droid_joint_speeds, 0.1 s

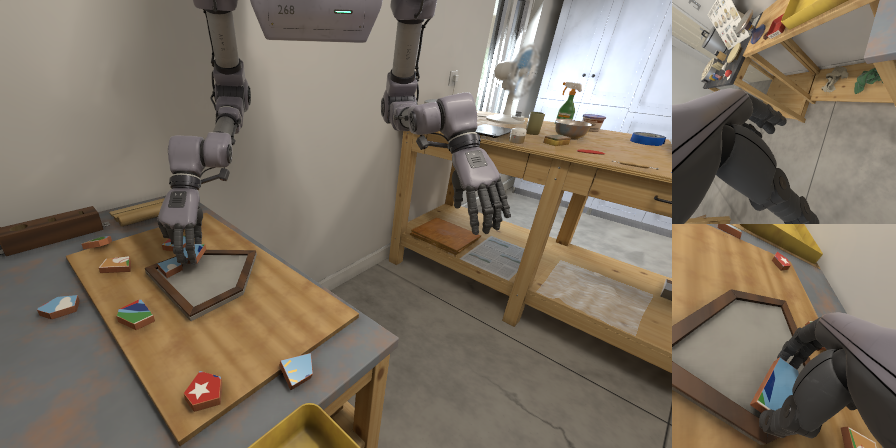R joints -37 2 116 0 -42 3, 260 -283 56, 0 -1 -100, 100 -1 0, 58, tips 15 11 124, 24 83 125, 5 83 125, -12 43 56, -28 40 51. L joints -30 4 130 -9 -64 2, 306 321 161, -2 19 -98, -100 -2 1, 96, tips 15 12 123, 26 -105 124, 5 -106 125, -16 -106 122, -40 -102 103. Torso joints 710. Base. Camera 969 -24 485, -89 8 -46, 8 100 3

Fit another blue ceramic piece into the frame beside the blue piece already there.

[0.02, -0.01, -0.07, 0.00, 0.05, -0.01, 0.55, 0.000, 0.000, 0.000, 0.000, 0.000, 0.000, 0.000, 0.000, 0.000, 0.000, 0.000, 0.000, 0.000, 0.000, 0.000, 0.00, 0.01, 0.00, 0.00, 0.00, 0.01, 0.00, 0.000, 0.000, 0.000, 0.000, 0.000, 0.000, 0.000, 0.000, 0.000, 0.000, 0.000, 0.000, 0.000, 0.000, 0.000, 0.000, 0.000, 0.000, 0.00]
